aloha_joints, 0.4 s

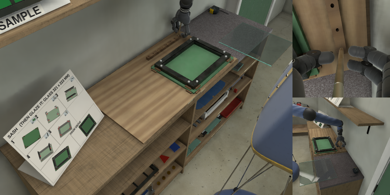R joints 89 57 -112 74 -63 0 133, 843 -636 52, 11 -6 -99, 90 -41 13, 24, tips 0 -24 159, 15 22 161, -15 23 161. Torso joints 833. Base. Camera 163 824 1124, 37 -58 -73, -84 -54 0
[1.555, 0.991, -1.952, 1.296, -1.097, -0.005, 2.328, 0.16, 0.000, -0.024, 0.159, 0.015, 0.022, 0.161, -0.015, 0.023, 0.161, 0.833, 0.000, 0.000, 0.000]

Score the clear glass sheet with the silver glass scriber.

[1.562, 0.957, -1.972, 1.283, -1.131, -0.039, 2.353, 0.16, 0.000, -0.024, 0.159, 0.015, 0.022, 0.160, -0.015, 0.022, 0.160, 0.833, 0.000, 0.000, 0.000]
